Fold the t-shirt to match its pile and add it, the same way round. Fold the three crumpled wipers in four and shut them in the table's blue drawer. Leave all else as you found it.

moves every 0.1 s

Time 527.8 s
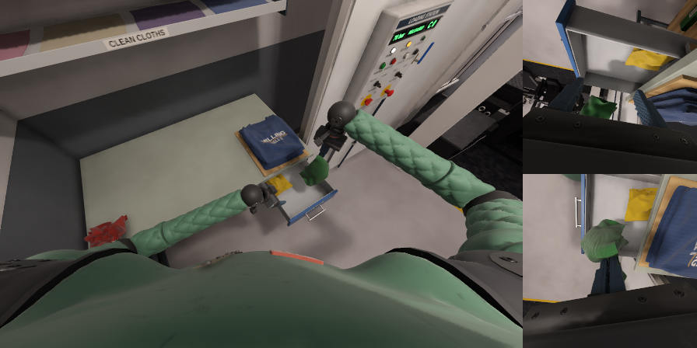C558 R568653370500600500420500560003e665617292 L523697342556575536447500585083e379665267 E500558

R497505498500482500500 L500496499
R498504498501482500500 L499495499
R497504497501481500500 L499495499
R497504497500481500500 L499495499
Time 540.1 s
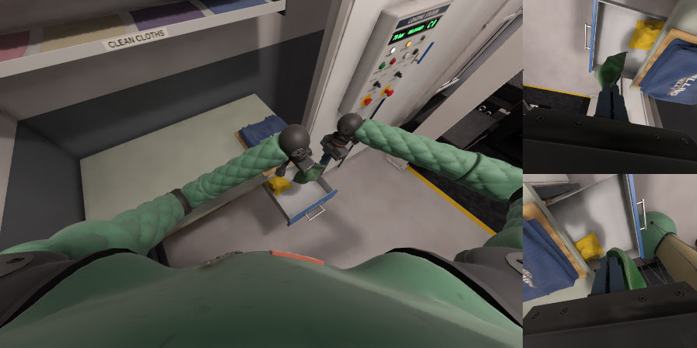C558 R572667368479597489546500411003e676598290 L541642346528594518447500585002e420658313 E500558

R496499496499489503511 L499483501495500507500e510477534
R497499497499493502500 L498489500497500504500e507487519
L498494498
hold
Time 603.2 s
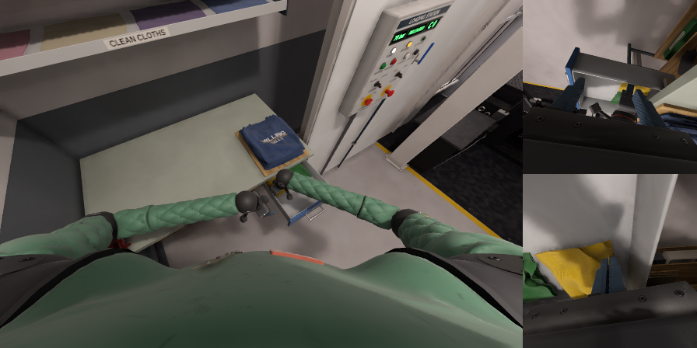C558 R525737365489599512427500431002e633651291 L511705331542587527446500584080e366648286 E500558

R516490479497491497500
R516489480497491497500
R516488481497490497500 L499499499
R515486482498489498500
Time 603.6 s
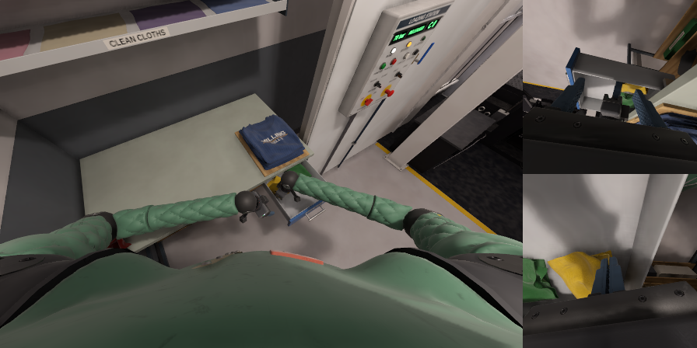C558 R532733357491599507437500422002e641646290 L510704331542587527446500584080e365648286 E500558

R516485482499488498500 L499499498
R517483482499487499500 L499498498
R518480482499487499500e522479502
R518477484499487499500 L499498499
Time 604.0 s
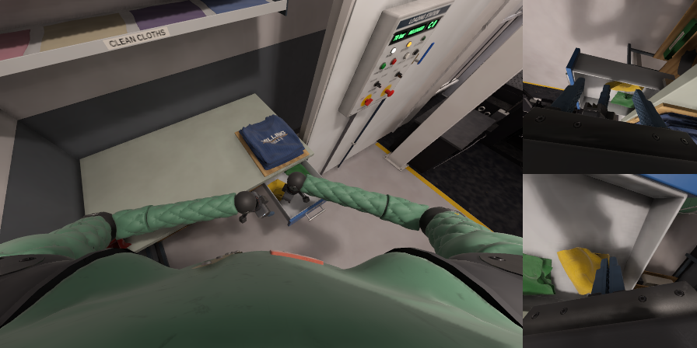C558 R539726350492600505452500412002e650639289 L510704330542587527446500584080e365648285 E500558

R517476486499486498500 L498499499
R515474490499486499500 L498498499
R512474493499487499500 L498498498
R509471498499487500500
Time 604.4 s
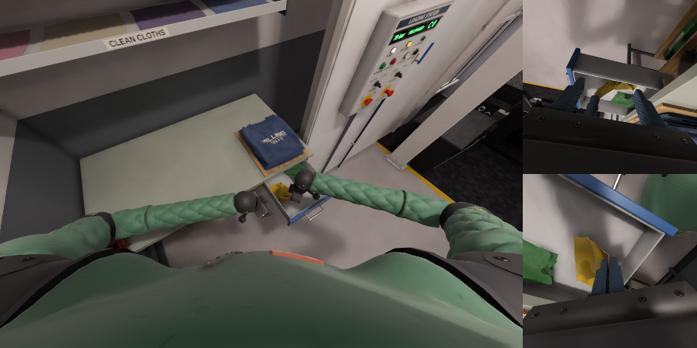C558 R544717346493600503468500405002e658630289 L509704330542587527446500584080e364648285 E500558

R508469501500486501500
R509465504500486501500 L499498499
R509463505500486501500
R510460507500486502500 L498498499
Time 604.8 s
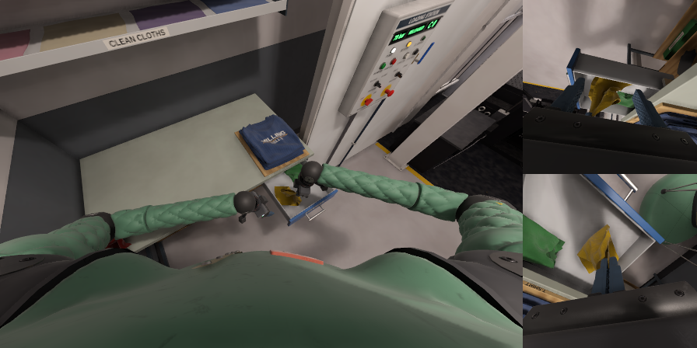C558 R549702347491600501490500400002e664621291 L509704330542587527446500584080e364648285 E500558

R511459507500486502500 L498498499
R511458507500487502500 L500497499
R511459507500487502500 L502496500501500498500
R511461507499487502500 L505494501502500497500
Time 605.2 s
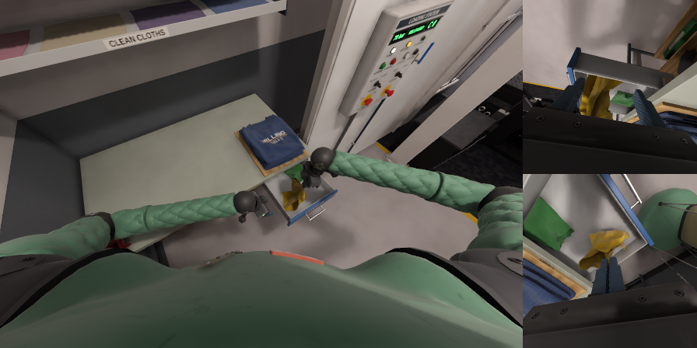C558 R554685350488599499510500401002e670610292 L509703330543586527446500584080e364648285 E500558

R511462508499488502500 L507493501502500497503
R512463508499489502500 L510491502502500497500
R514464508500490502500 L511490503502500497500
R515463509500491503500 L512490504503500496500
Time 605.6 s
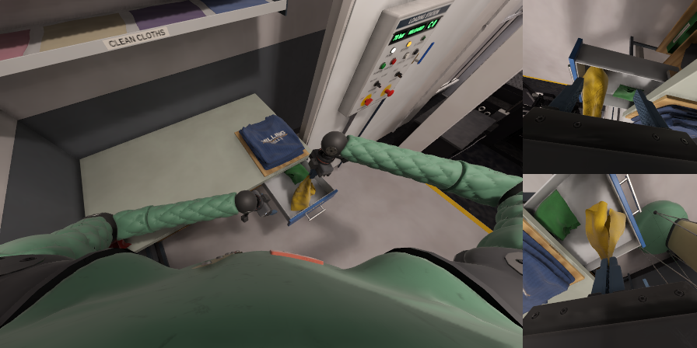C558 R559672354486599496524500403002e675601292 L513700331546584529446500584083e366649285 E500558

R516461509499490503500e510475501 L513489504503500496500
R516460510499490503500 L513489503502500496500
R516461510499491502500 L513489504502500496500
R516463509498492502500 L513490504503500496500
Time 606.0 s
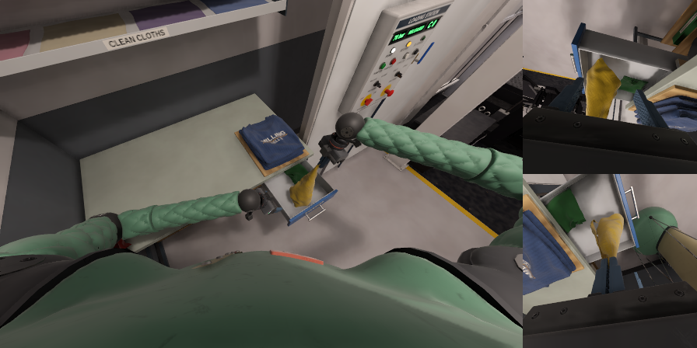C558 R565657358482598494538501407002e679590291 L518697333551580532446500584083e368651286 E500558

R515466508498492502500 L512490504503500496500e508502507
R512471508499492502500 L510492503502500497500
R510475506499493502500 L508493503502500497503
R507482505499494502500 L505495501502500497500
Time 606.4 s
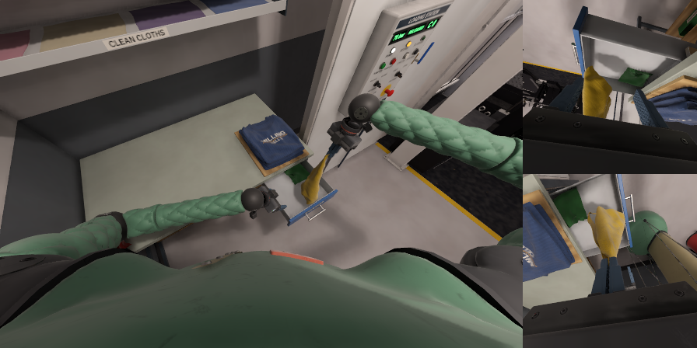C558 R572643362480597489549500413002e682584290 L524693335555576535446500584083e371652287 E500558

R505488502499495501500 L503496500
R502494500 L501497499501500499500
R500497499500499500500
hold
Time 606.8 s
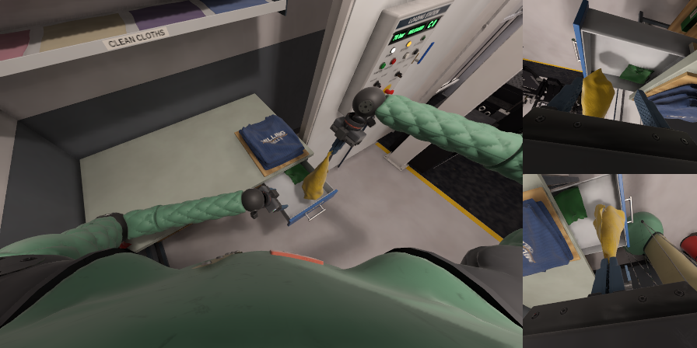C558 R574640363480597487553500415002e682583290 L525692335556575536446500584086e371653286 E500558

hold
hold
hold
hold
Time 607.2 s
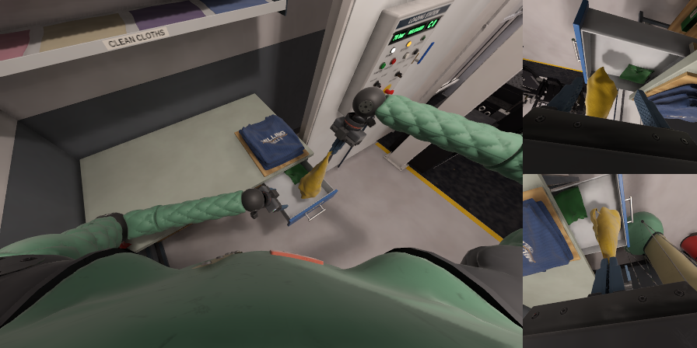C558 R574640363480597487553500415002e682583290 L525692335556575536446500584086e371653286 E500558

hold
R498498499
hold
hold
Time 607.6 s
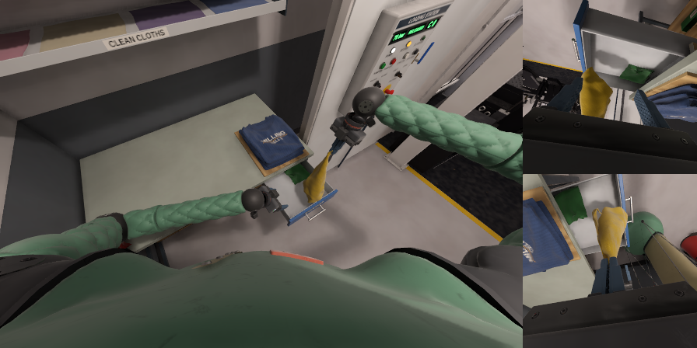C558 R573640363480597487553500415002e682583290 L525692335556575536446500584086e371653286 E500558

hold
hold
hold
hold
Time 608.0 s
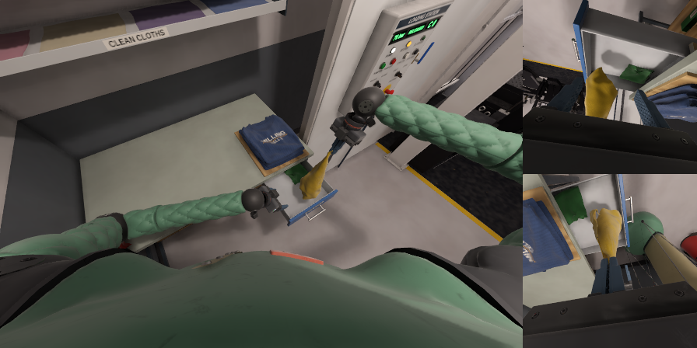C558 R574640363480597487553500415002e682583290 L525692335556575536446500584086e371653286 E500558

hold
hold
hold
hold
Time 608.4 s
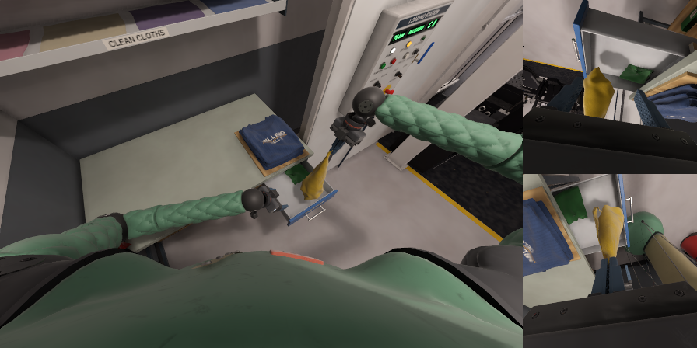C558 R574640363480597487553500415002e682583290 L525692335556575536446500584086e371653286 E500558

hold
hold
hold
hold
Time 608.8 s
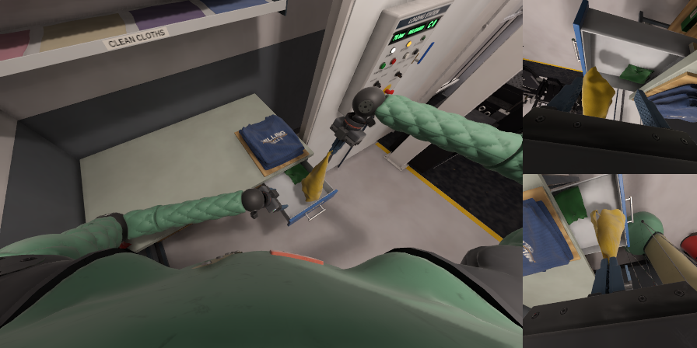C558 R574640363480597487553500415002e682583290 L525692335556575536446500584086e371653286 E500558

hold
hold
hold
hold
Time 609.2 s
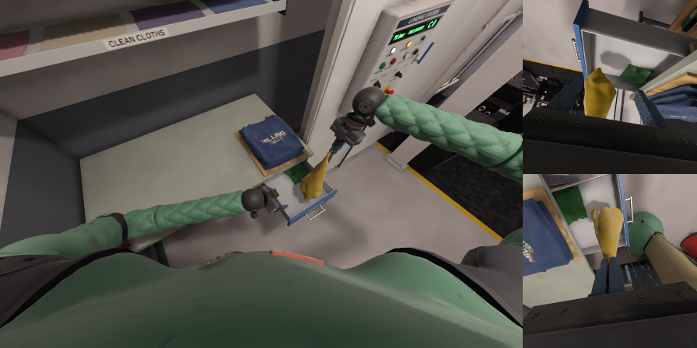C558 R574640363480597487553500415002e682583290 L525692335556575536446500584086e371653286 E500558

hold
hold
hold
hold
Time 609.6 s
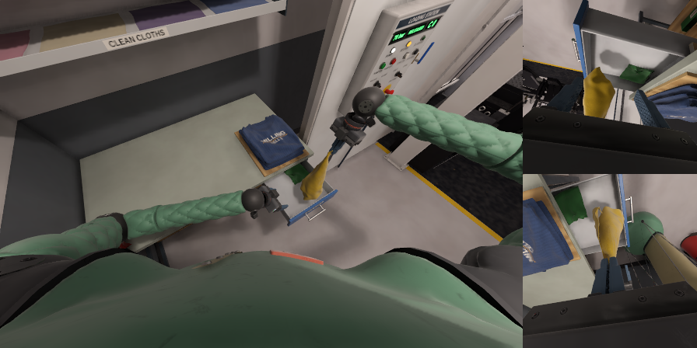C558 R574640363480597487553500415002e682583290 L525692335556575536446500584086e371653286 E500558

hold
hold
hold
hold
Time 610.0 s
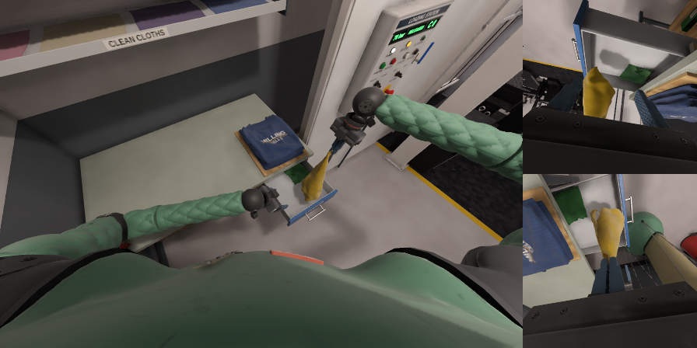C558 R574640363480597487553500415002e682583290 L525692335556575536446500584086e371653286 E500558

hold
hold
hold
hold
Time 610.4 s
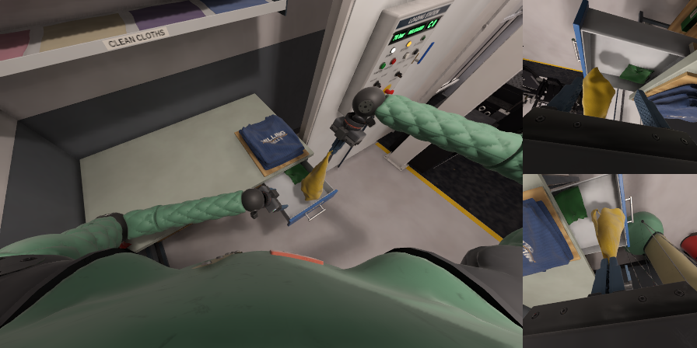C558 R574640363480597487553500415002e682583290 L525692335556575536446500584086e371653286 E500558

hold
hold
hold
hold
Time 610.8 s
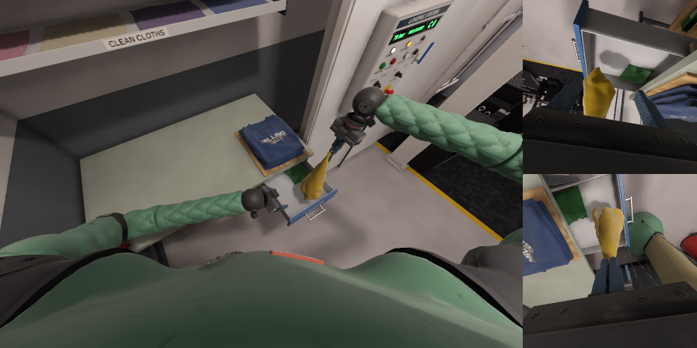C558 R574640363480597487553500415002e682583290 L525692335556575536446500584086e371653286 E500558

hold
hold
hold
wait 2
R498498498500503500500
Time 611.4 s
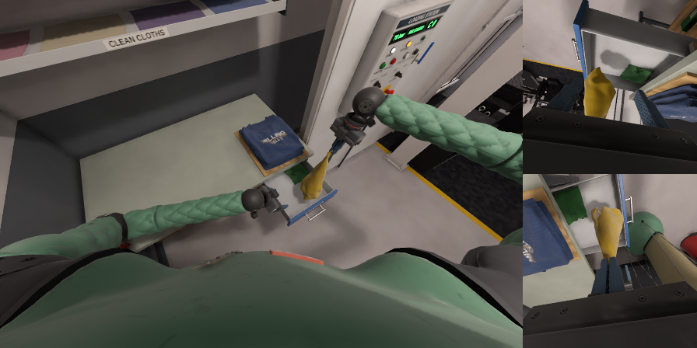C558 R574640363480597487553500415002e682583290 L525692335556575536446500584086e371653286 E500558

R498499498500507500500
R499499498501510499500
R499499499501511499500
R498498499501512499500
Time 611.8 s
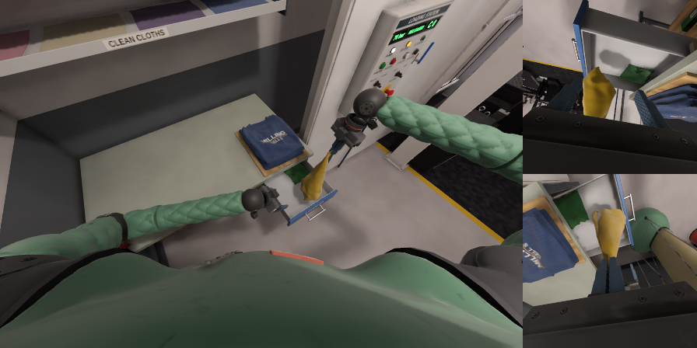C558 R573640363479597490542500409002e683583289 L525692335556575536446500584086e371653286 E500558

R498499499500512499500
R498499499500513499500
R498499498500514499500
R498499498501515498500
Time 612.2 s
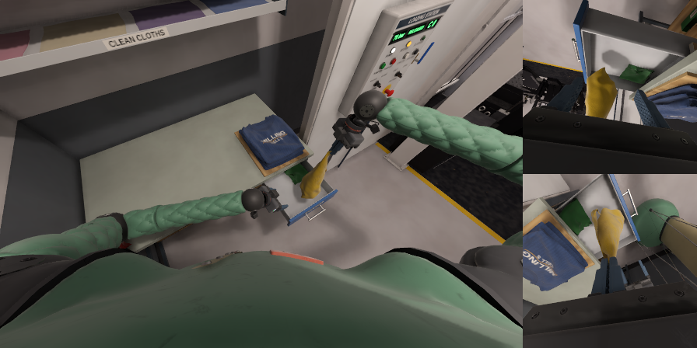C558 R573640363479598495524500403002e683583287 L525692335556575536446500584086e371653286 E500558

R498499498501515498500
R498499498500516499500
R499500499500517499500
R498500498500518498500
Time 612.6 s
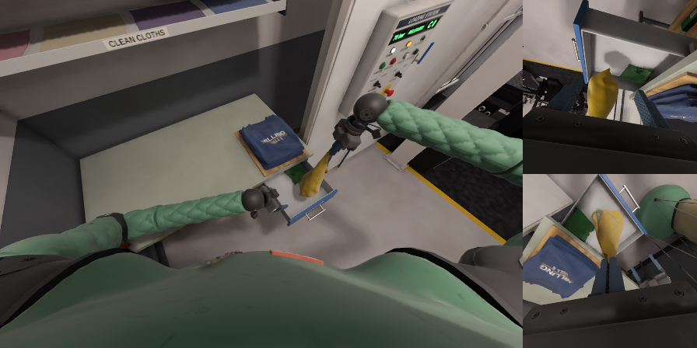C558 R573640363480598500500500400002e684583286 L525692335556575536446500584086e371653286 E500558

R498500498500517498500e499500503
R498499498500518499500
R498499499500519499500
R498500498500519498500
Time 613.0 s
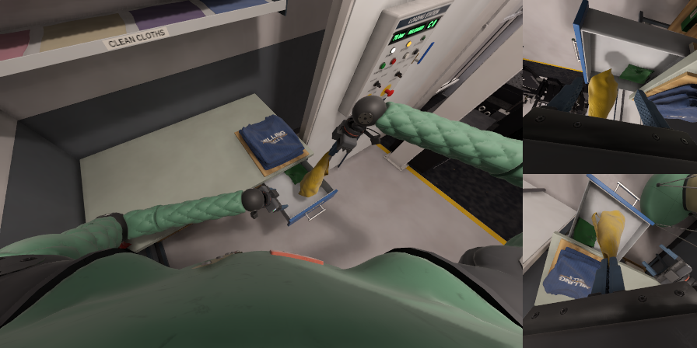C558 R572641363483598504474500403002e684583286 L525692335556575536446500584086e371653286 E500558

R498500498500519498500
R498500498499519498500
R497499498499520498500
R497499498499520498500
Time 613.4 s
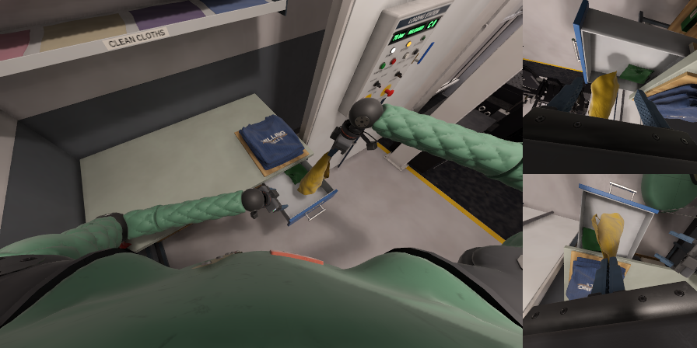C558 R572641362487599508448500414002e683585287 L525692335556575536446500584086e371653287 E500558

R497500498499521499500
R498501498499520499500
R498500498499520499500
R498500498499520499500
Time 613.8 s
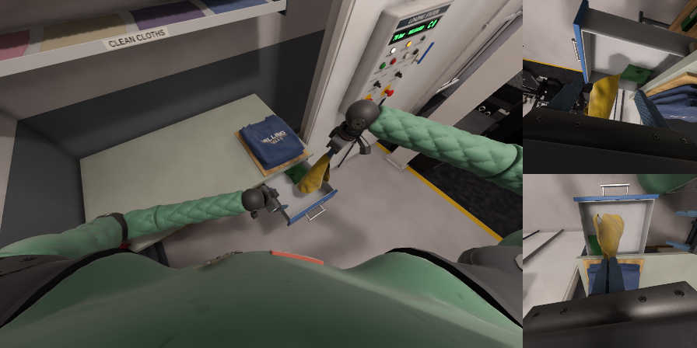C558 R571642362491599509425500434002e682588288 L525692335556575536446500584086e371653286 E500558

R498500498499520499500
R497500498499521498500
R497499498499521499500
R497500498498520499500
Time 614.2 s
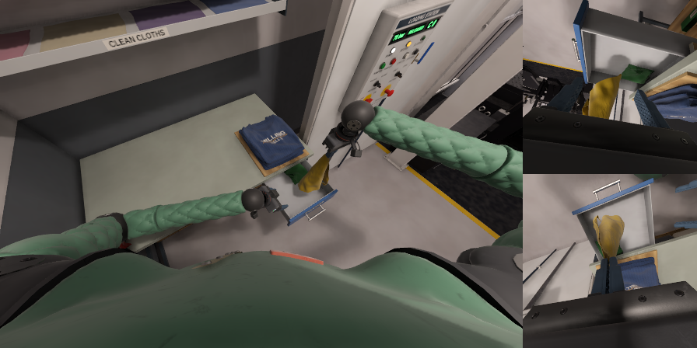C558 R571643362496599509409500459002e680591290 L525692335556575536446500584086e371653286 E500558

R498500498498519499500
R498500498498520499500e495505507
R498500498499520500500
R498500498499519500500
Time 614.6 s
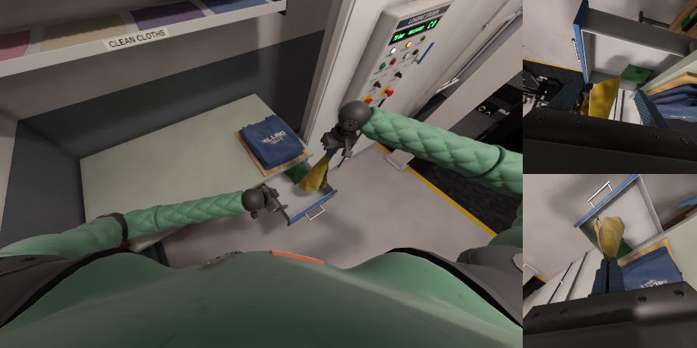C558 R570644361499600507401500486002e678593292 L525692335556575536446500584086e371653286 E500558

R498500498499519500500
R498499498498519500500
R498499498498518500500
R498500499499518500500
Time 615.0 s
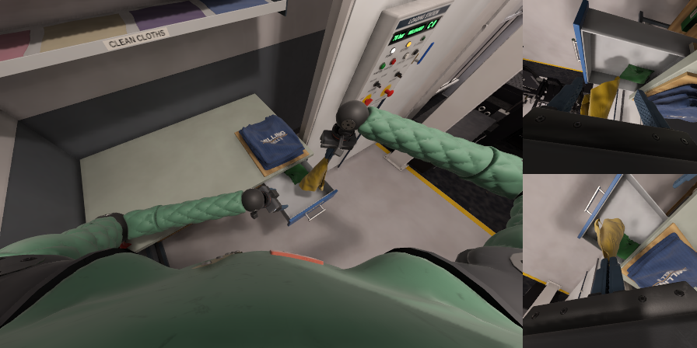C558 R570644361500600505401500510002e677595292 L525692335556575536446500584086e371653286 E500558

R497500499499517500500
R498500498499516500500
R498499498499516500500
R498499498499515500500
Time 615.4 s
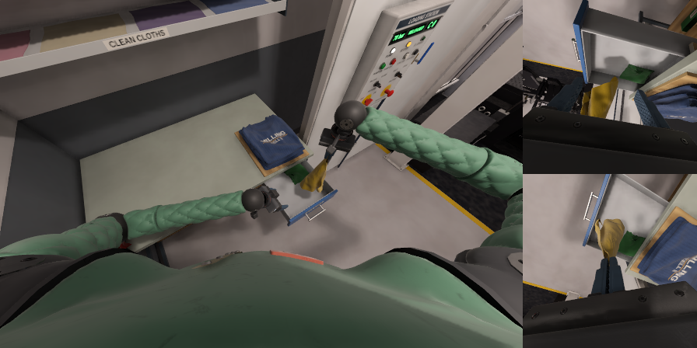C558 R570645361501600503406500534002e676598293 L525692335556575536446500584086e371653286 E500558

R498499498499514501500
R499499499499514501500
R499499499499513500500
R498499498499512500500e498502504
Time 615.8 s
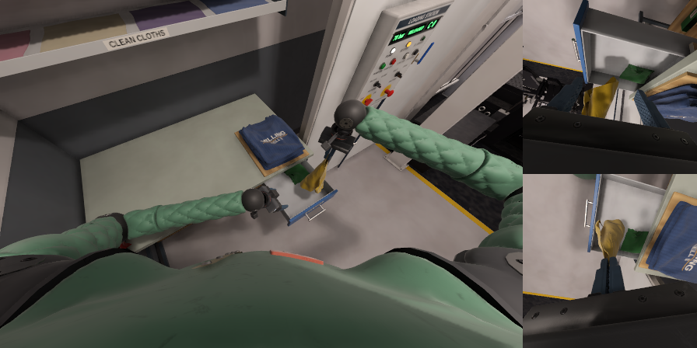C558 R569645361501600501416500555002e675599293 L525692335556575536446500584086e371653286 E500558

R498499498499511501500
R499498499500511501500
R499498499500509500500
R499499499500505500500
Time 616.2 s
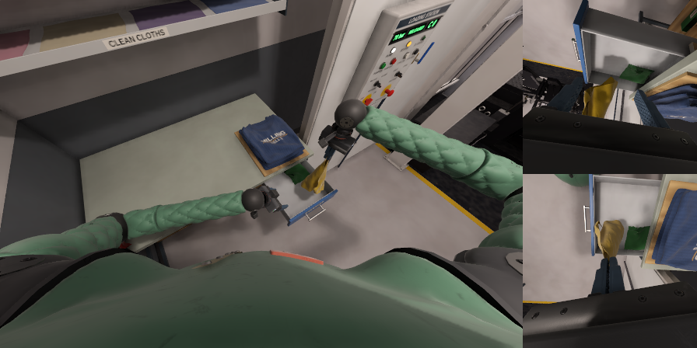C558 R569645361500600500425500567002e675599293 L525692335556575536446500584086e371653286 E500558

R499499499500502500500
hold
hold
hold
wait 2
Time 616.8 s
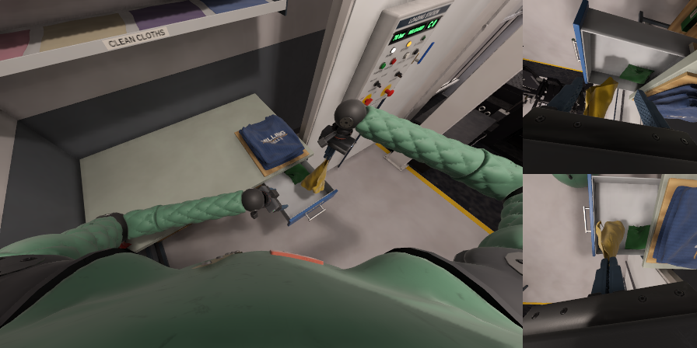C558 R569645361500600500427500568002e675599293 L525692335556575536446500584086e371653286 E500558

L502498500501502498492
L506497501502504496484
L511496503503506495500
L515496505503506494482
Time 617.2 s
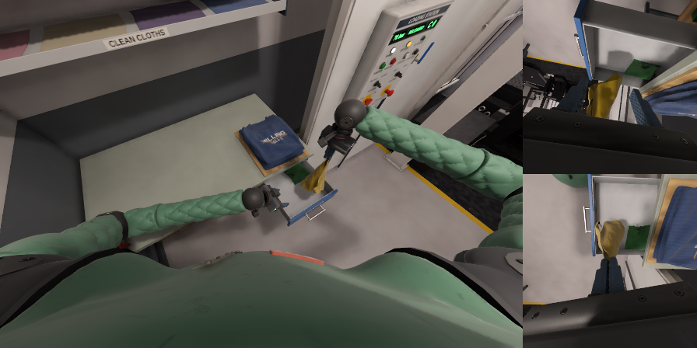C558 R569645361500600500426500568002e675599293 L527692336561571535451500587070e372652288 E500558

L520495507504507493500
L524493507504508492493
L526493508503508492500
L528493508503508492493
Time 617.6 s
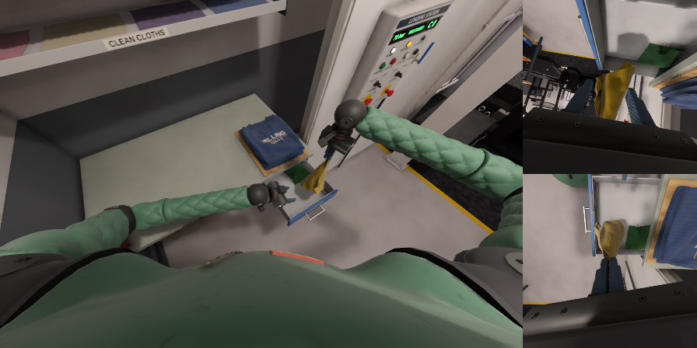C558 R569645361500600500426500568002e675599293 L539690340573562530461500592048e376652293 E500558

L528492509503508492500
L528492509503509491492
L526492508503509491500
L525493508503508492493e515486533
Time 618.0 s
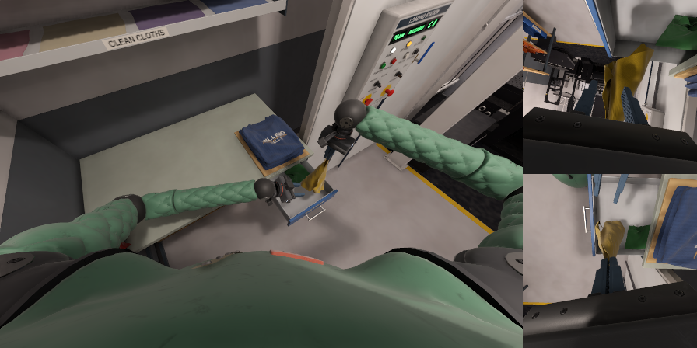C558 R569645361500600500426500568002e675599293 L551687344583551523473500596034e382650303 E500558

L522494506502507492500
L518494506501507493492
L513495503501506494500
L507496502501505495500
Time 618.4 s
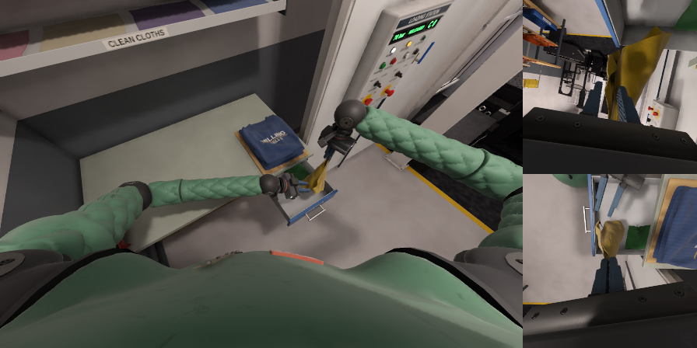C558 R569645360500600500426500568002e675599292 L558685346589543516482500598026e386645313 E500558

R498498498 L503498499
hold
hold
hold
hold
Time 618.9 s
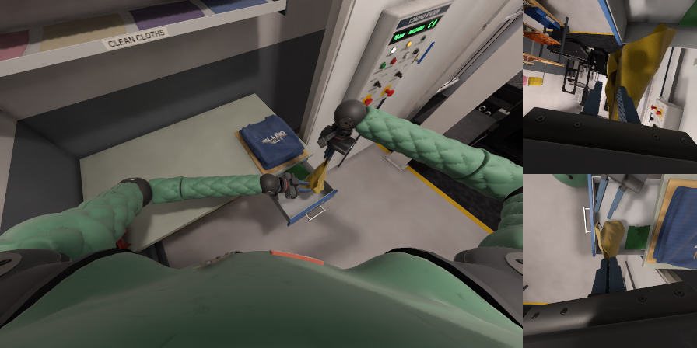C558 R569645360500600500426500568002e675599292 L558685347590541515484500599026e386643316 E500558

hold
hold
hold
L502499499
L504500499500500500497
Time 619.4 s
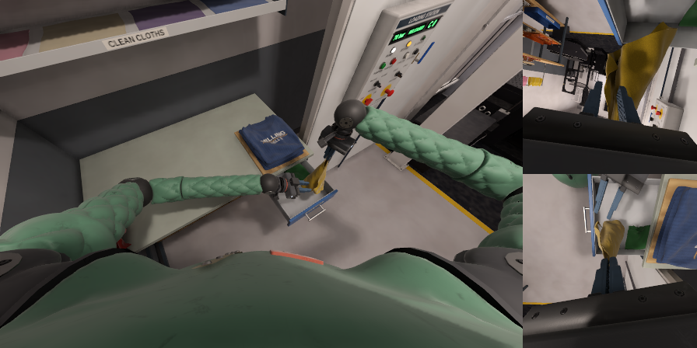C558 R569645360500600500426500568002e675599292 L559685347590541515484500599026e387643316 E500558

L508502499
L510504500
L513505500
L513505501
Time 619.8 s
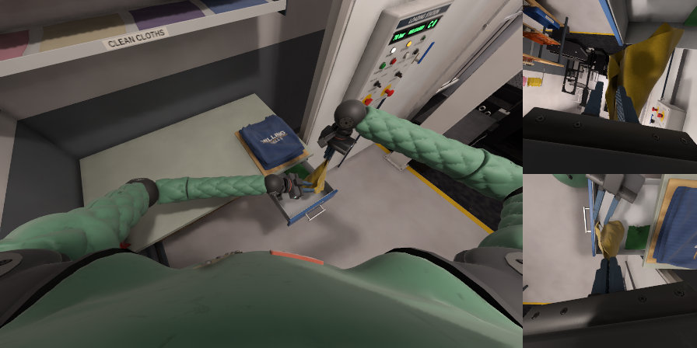C558 R569645360500600500426500568002e675599292 L563687347590541515484500599023e391644317 E500558

L513504500
L512504500501500500497
L508504500
L505501499
